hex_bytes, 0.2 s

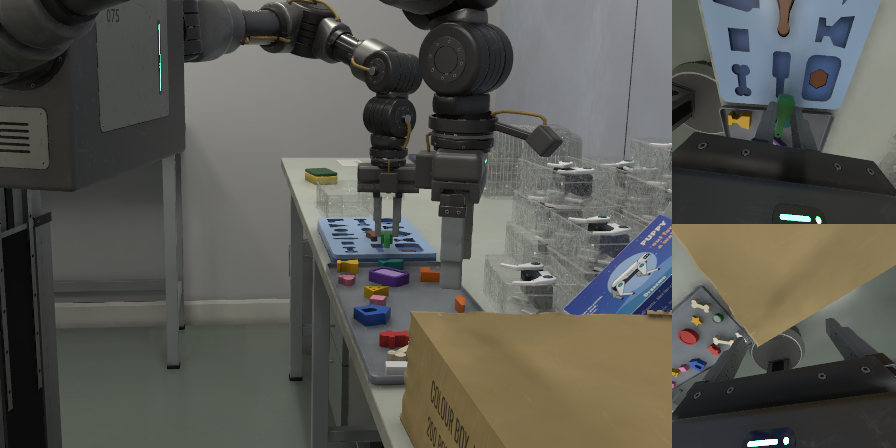R 130 248 926, 0 100 0, -22 0 -98, 110. L 100 383 1650, 0 100 -1, 100 0 -3, 21. Camera 452, 0 22 98, 100 -2 0

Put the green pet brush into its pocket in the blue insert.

8007FF80080080080000096879C8348097F86DCFFF
